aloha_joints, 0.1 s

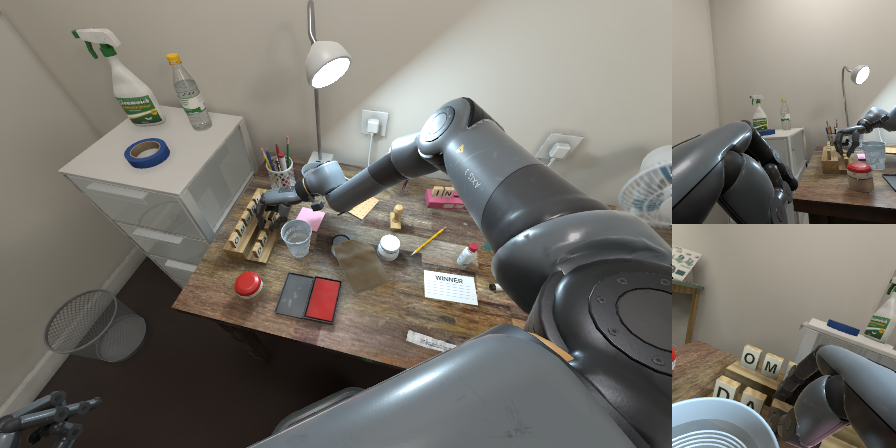R joints 80 38 -127 70 47 37 63, 615 -25 49, -13 47 -87, 53 78 34, 8, tips 17 34 123, 25 58 125, 6 57 124, -13 41 59. L joints -63 40 10 121 -26 40 87, 296 317 135, 42 -64 -64, -84 -1 -55, 0, tips 24 -44 81, 23 -47 124, 6 -44 75, -13 -40 67. Torso joints 640. Base. Head -22 52. Camera 120 -28 638, 57 -23 -79, -38 -93 0
[-1.104, 0.694, 0.176, 2.104, -0.448, 0.701, 1.524, 0.00, 0.024, -0.044, 0.081, 0.023, -0.047, 0.124, 0.006, -0.044, 0.075, -0.013, -0.040, 0.067, 1.389, 0.671, -2.209, 1.222, 0.815, 0.647, 1.099, 0.08, 0.017, 0.034, 0.123, 0.025, 0.058, 0.125, 0.006, 0.057, 0.124, -0.013, 0.041, 0.059, 0.640, 0.000, 0.000, 0.000, -0.385, 0.906]

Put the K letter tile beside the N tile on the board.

[-1.104, 0.694, 0.176, 2.105, -0.448, 0.701, 1.524, 0.00, 0.024, -0.044, 0.080, 0.023, -0.047, 0.124, 0.006, -0.044, 0.075, -0.013, -0.040, 0.067, 1.425, 0.661, -2.245, 1.226, 0.801, 0.633, 1.153, 0.00, 0.018, 0.046, 0.119, 0.024, 0.052, 0.122, 0.006, 0.052, 0.122, -0.013, 0.042, 0.058, 0.640, 0.000, 0.000, 0.000, -0.385, 0.906]
